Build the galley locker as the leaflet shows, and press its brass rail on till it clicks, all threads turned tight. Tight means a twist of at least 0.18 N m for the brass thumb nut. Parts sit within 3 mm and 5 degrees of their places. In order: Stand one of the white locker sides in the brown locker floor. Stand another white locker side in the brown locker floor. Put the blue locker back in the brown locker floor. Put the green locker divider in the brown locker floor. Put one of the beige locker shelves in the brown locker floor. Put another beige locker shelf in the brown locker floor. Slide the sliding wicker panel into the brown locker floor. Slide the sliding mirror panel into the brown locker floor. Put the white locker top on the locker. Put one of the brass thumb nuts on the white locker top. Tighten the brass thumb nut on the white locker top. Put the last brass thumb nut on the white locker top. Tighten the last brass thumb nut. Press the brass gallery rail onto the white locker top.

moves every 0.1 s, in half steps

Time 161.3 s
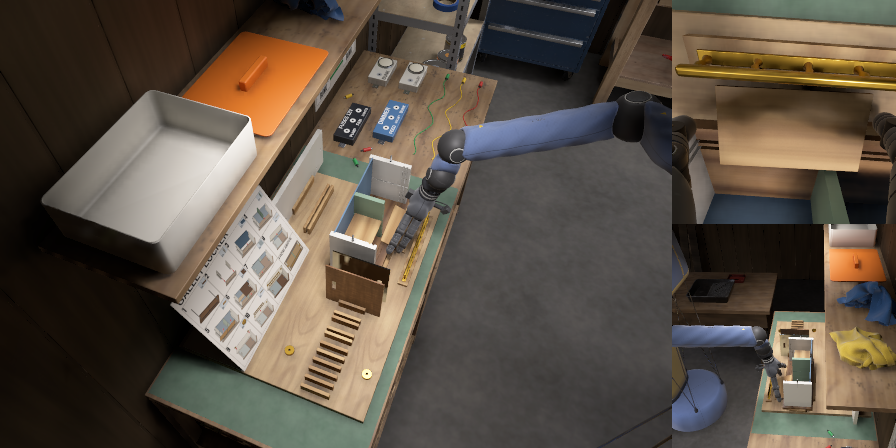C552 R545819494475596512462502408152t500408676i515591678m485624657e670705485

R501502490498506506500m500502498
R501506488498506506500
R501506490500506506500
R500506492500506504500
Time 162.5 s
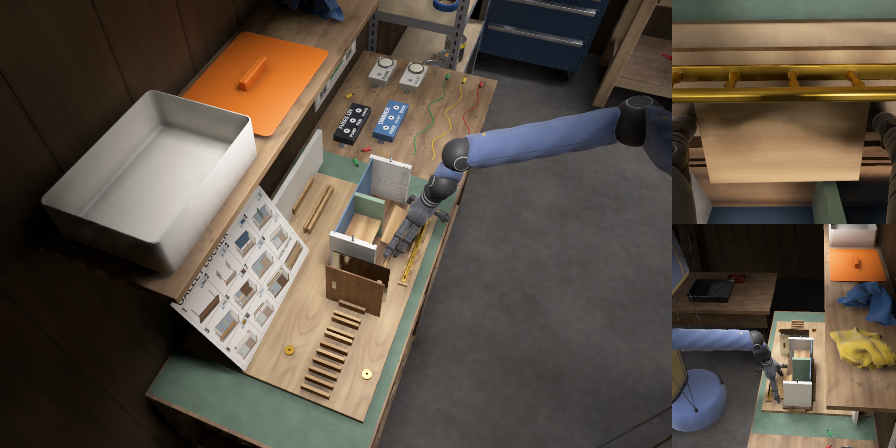C552 R544824492470595512456498410152t500408676i515591678m485626655e673709485

R502500498
R500500498
R500496498
hold
hold
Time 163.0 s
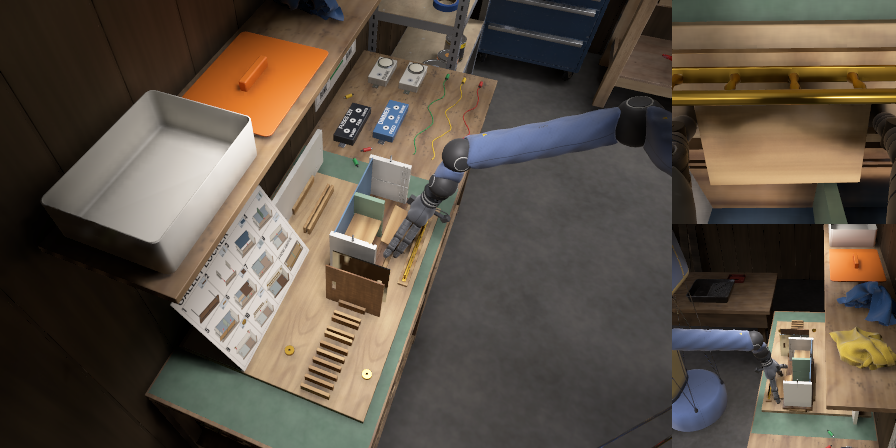C552 R544825492470595512456498410152t500408676i515591678m485626655e673709485

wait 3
Rt500498499i500501499
Rt500493496i500499500
Ri500504497
Rt500493496i500501498
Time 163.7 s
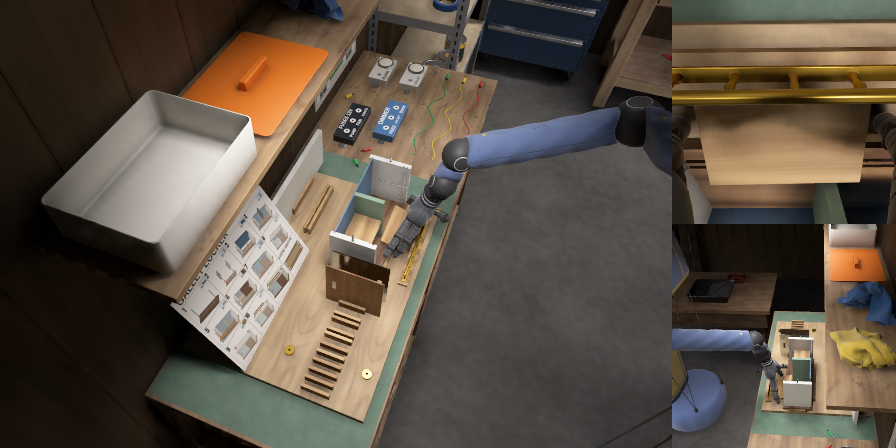C552 R544825492470595512456498410152t500403673i515592677m485626655e673709485

Rt500493496i500499499
Ri500496501
Rt500496498i500494502
Ri500494502
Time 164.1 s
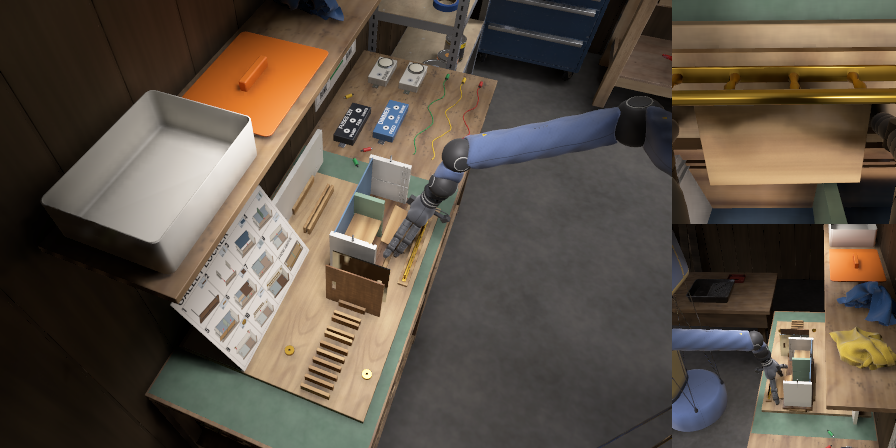C552 R544824492470595512456498410152t500395669i515587677m485626655e673709485

Rt500498499
Ri500495501
hold
Rt500499499
Rt500505503
Rt500507504
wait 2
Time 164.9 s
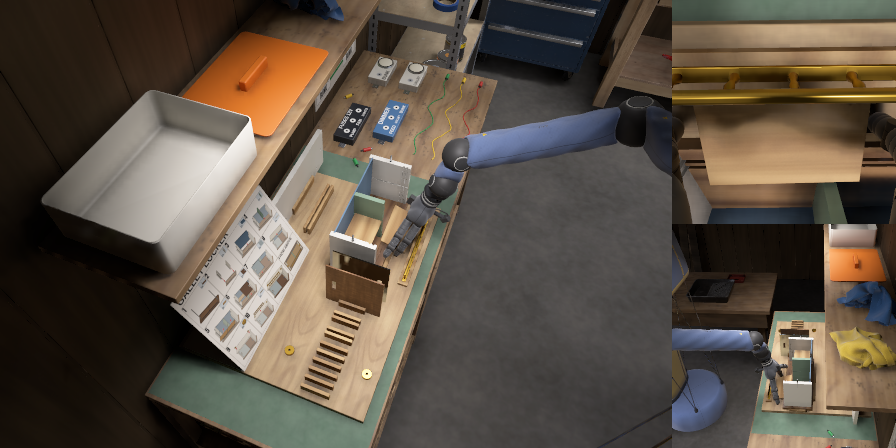C552 R544824492470595512456498410152t500400672i515586677m485626655e673709485

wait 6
Rt500504502m500490508
hold
Rm500490508
Rt500502501m500492506
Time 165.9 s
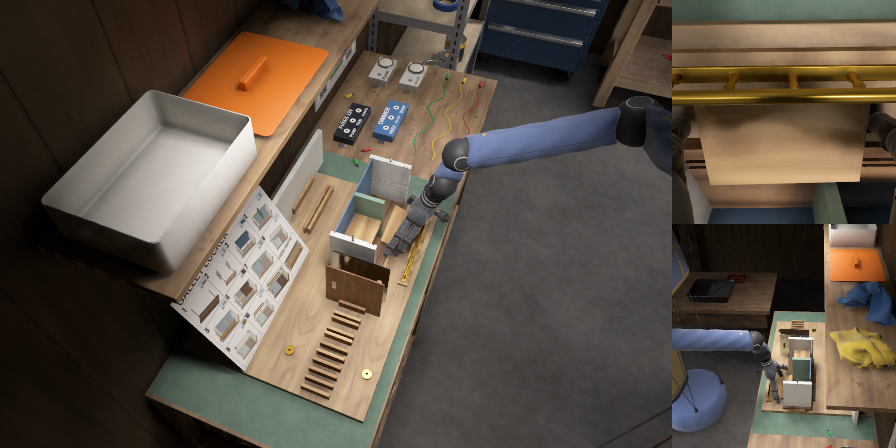C552 R544824492470595512456498410152t500404674i515586677m485617663e673709485

Rm500493506
Rm500494505
Rt500501501m500496503
Rm500499501
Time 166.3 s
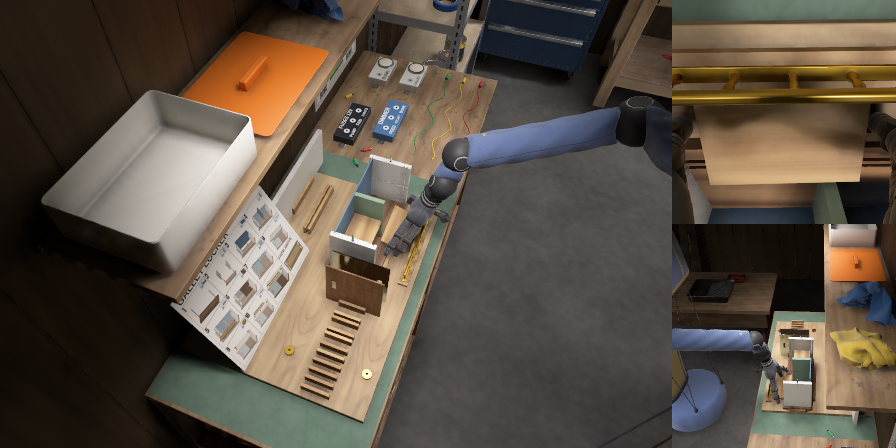C552 R544824492470595512456498410152t500406675i515586677m485609669e673709485

hold
hold
R500498494m500502498
R498498492500500500500m500503498
R498500492m500501499
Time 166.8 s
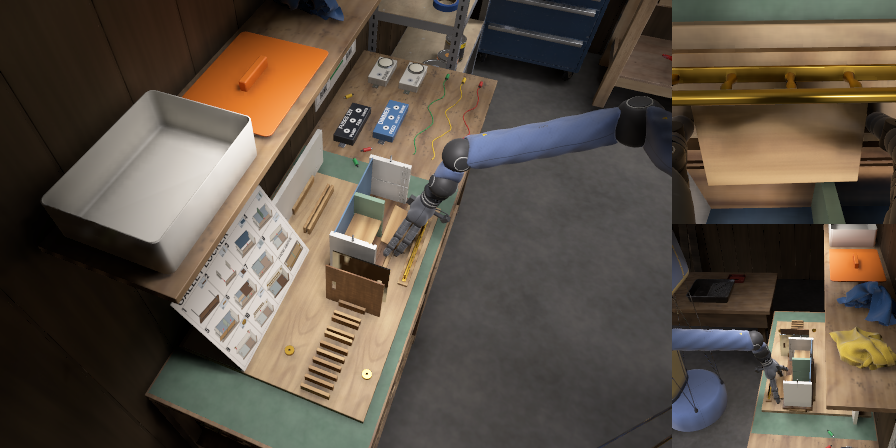C552 R544824492470595511456497410152t500406676i515584678m485613667e673709485

R498500492500498500500
Rm500500499
Rt500498499m500499501
Rt500495497m500497501
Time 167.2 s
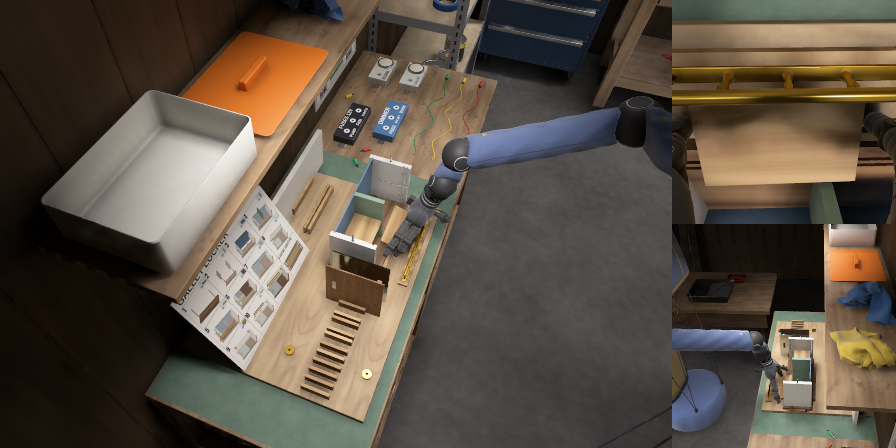C552 R544824491470595511456496410152t500405675i515582678m485611668e673709485

hold
Rm500498501
hold
Ri500496500
Ri500493501
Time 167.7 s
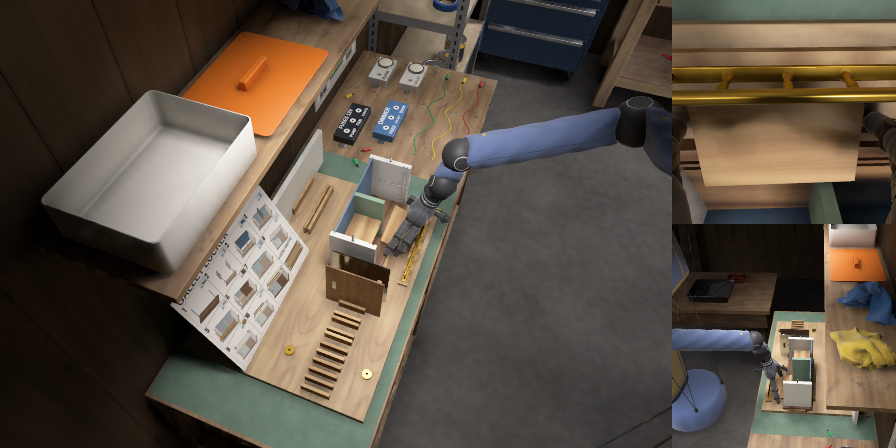C552 R544825491470595510456496410152t500401673i515582678m485608669e673709485

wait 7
Ri500494501
hold
hold
R502486502t500507504i500507501m500482509
R502474504502500500500i500509502
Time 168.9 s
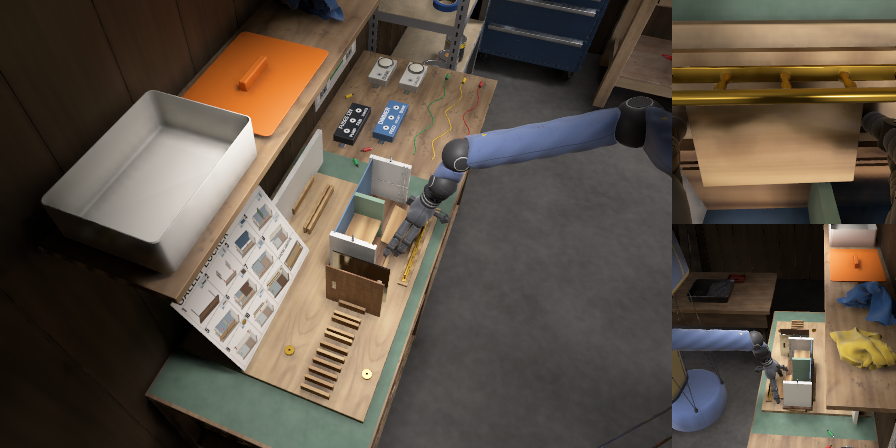C552 R544824491470595511456496410152t500402673i515582678m485604672e673709485

R498466504504500504500i500511499
R496468504504500508500i500504499
R492472504507500512500i500500499
R490478505509500516500i500499500
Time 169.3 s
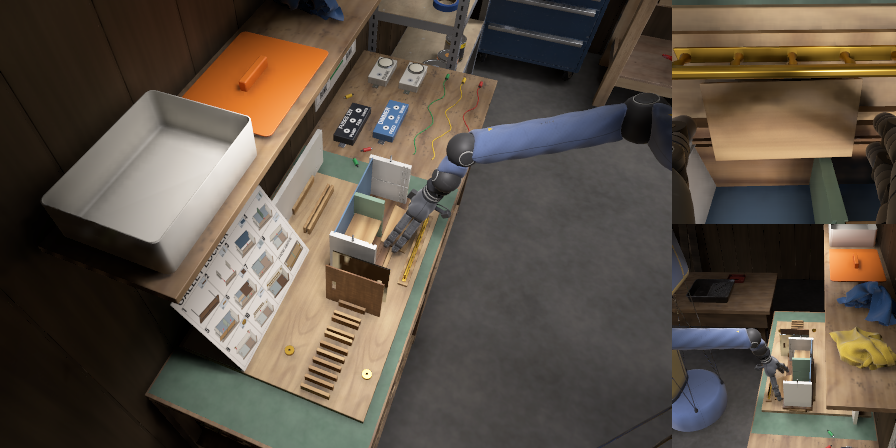C552 R542818493465593513457497410152t500408677i515591678m485591678e677707486

R488486505509500520500
R486492505509500522500
R486498505509500522500
R484502503509498520500
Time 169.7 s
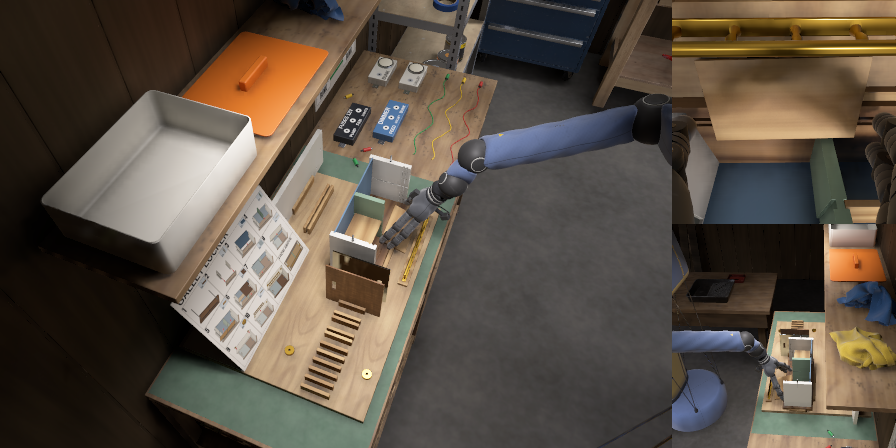C552 R539817495453586519457496410152t500408677i515590678m485591678e684709486

R482504503507500518500
R484506503505500514500
R486506503503500510500
R488506503504500506500
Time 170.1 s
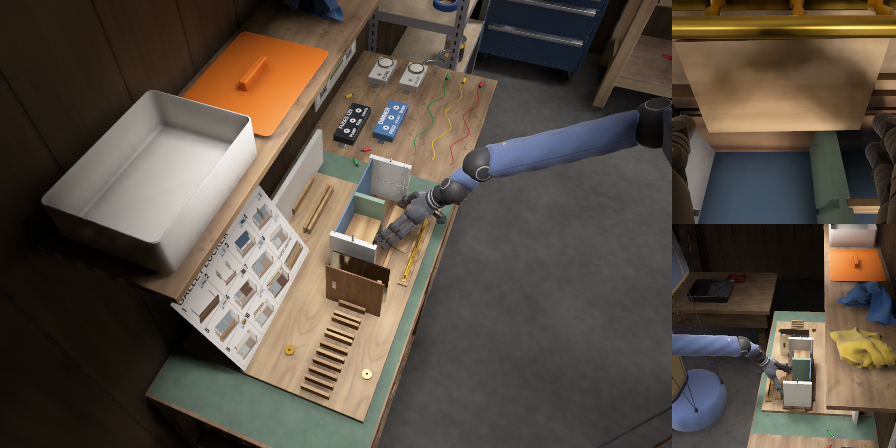C552 R535818496445580522458496410152t500408677i515590678m485591678e686711485

R490504503502500504500
R492502502
hold
hold
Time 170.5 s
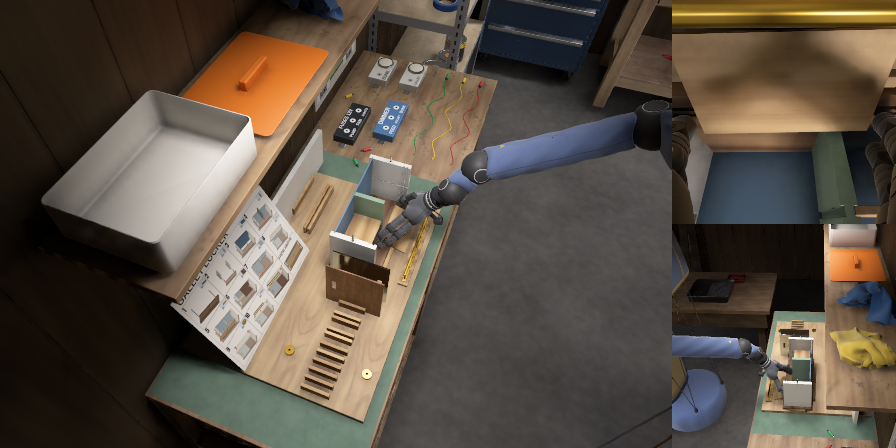C552 R533820497443579523458496410152t500408677i515590678m485591678e685712485

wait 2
R500498496t500504500i500495500m500496500
R500500496t500505500m500495500
R500500496t500505500i500495500m500496500
R500498496t500504500i500497500m500496500
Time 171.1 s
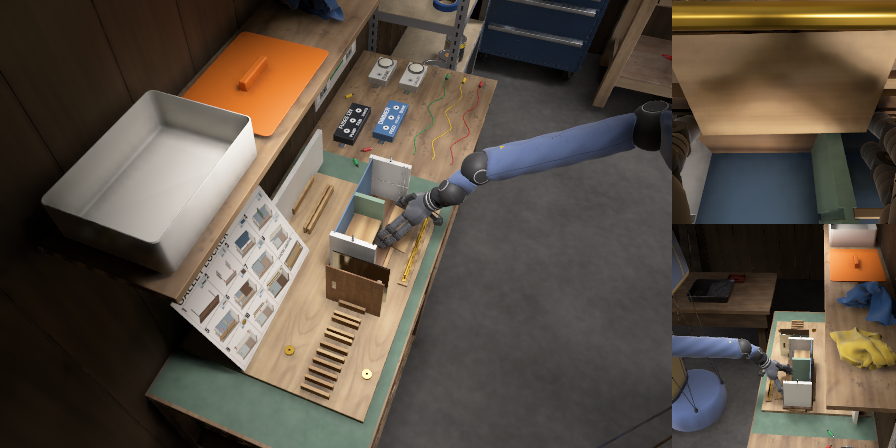C552 R533820497443579523458496410150t500413677i515585678m485586678e685713485

Rt500502501i500498501m500499501
Rt500505502i500495502m500497501
Rt500509503i500491503m500494502
hold
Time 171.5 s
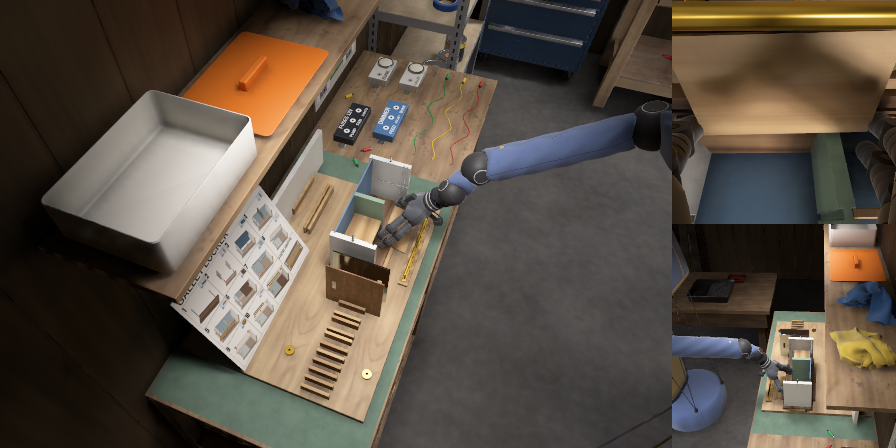C552 R533820497443579523458496410144t500416678i515585678m485580680e685713485

Rt500509502i500490502m500495501
Rt500508502
Ri500488503m500497501
Rt500508502i500487503m500498500
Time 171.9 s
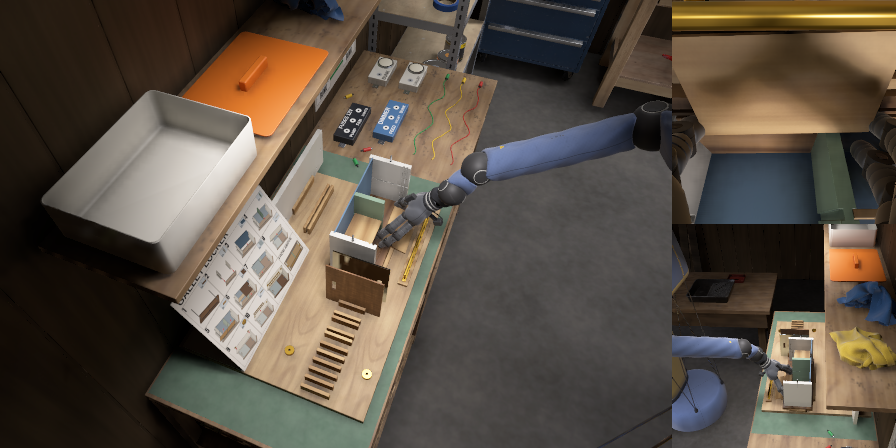C552 R533820497443579523458496410141t500417678i515585678m485576681e685713485

hold
R500496498498498498500
R498496500496496496500t500507501i500489502
R498494502496494494500t500506501i500490502m500502499
R498494502498492494500t500505501i500491502m500503499
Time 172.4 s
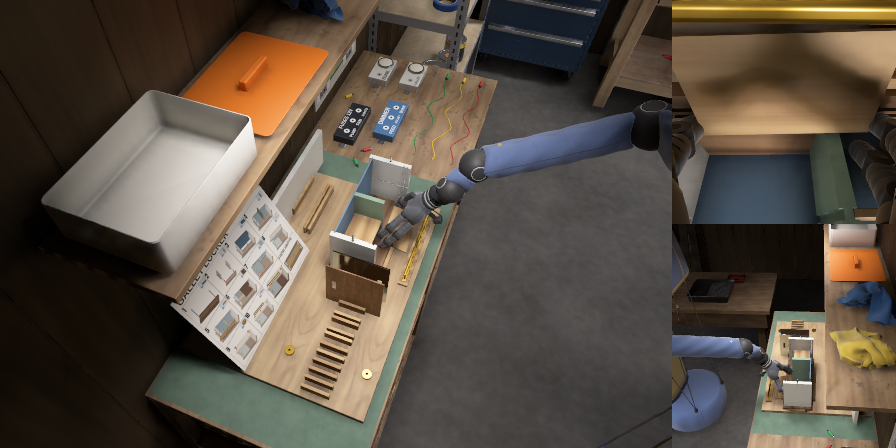C552 R533820497445581520460495409141t500416677i515584677m485576680e684712485

R500498496502502502500t500502501i500493502m500504499
hold
hold
R502496498t500504501i500494502
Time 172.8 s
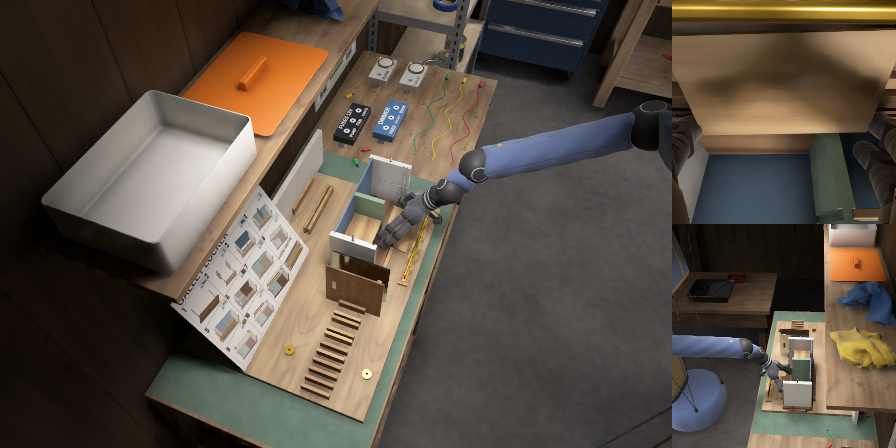C552 R533820497445580521459495409145t500414677i515584678m485579680e684713485

hold
hold
Rt500507501i500492502m500499500
Rt500510503i500489503m500496501
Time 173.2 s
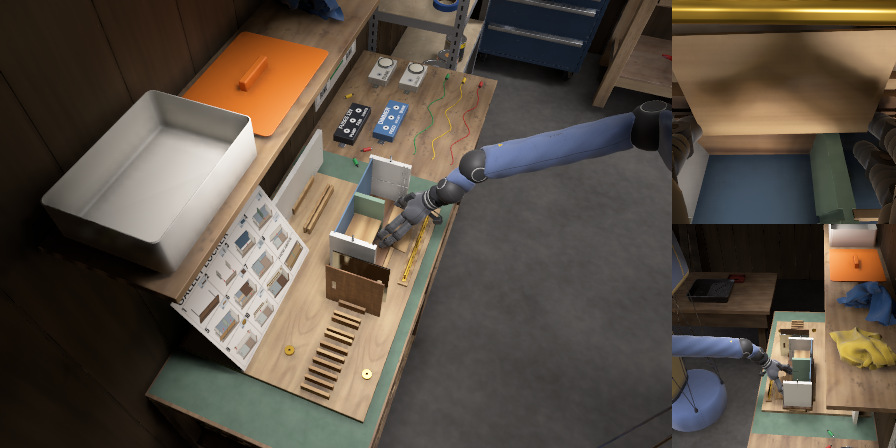C552 R533820497445580521459495409144t500415677i515584678m485579680e684713485

R500494498t500510503i500488503
R500492498i500487503m500496501
R500492498500498500500t500509502
R500494500500496500500m500499500
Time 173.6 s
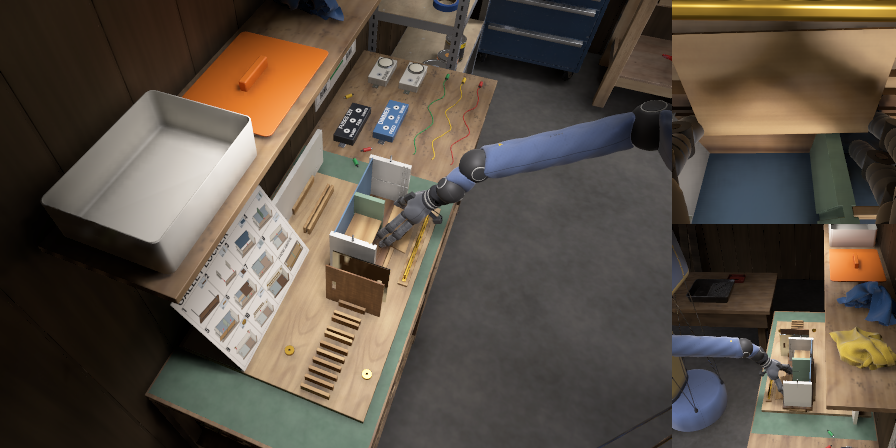C552 R533820497444581521459495409141t500416677i515584678m485575681e684712485

R500496502498494500500
R498496502498492498500t500507502i500489503m500501500
R496494502498490494500t500506501i500490502m500502499
R494494502498488492500t500505501i500491502m500503499
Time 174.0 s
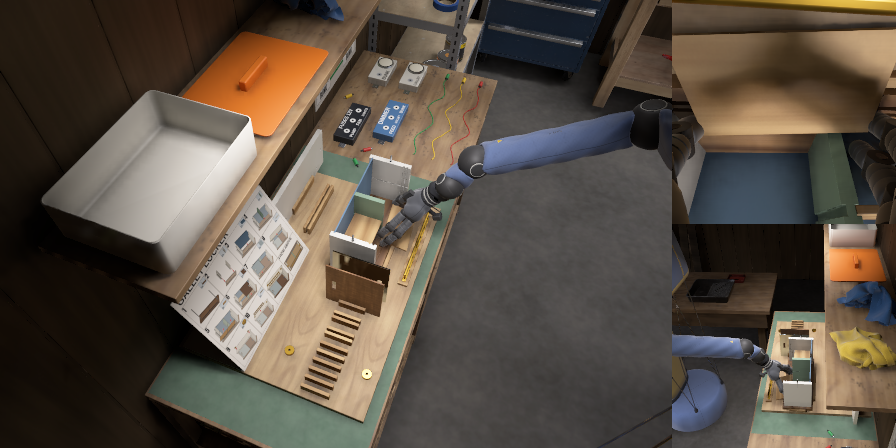C552 R532819497445582517464495407141t500416677i515584678m485575680e683712485

R496496504498488492500t500505501m500503499
R496496502498490492500t500504501i500492502m500503499
R496496502498492492500t500503501i500493502m500503499
R496496502498492494500t500502501i500494502
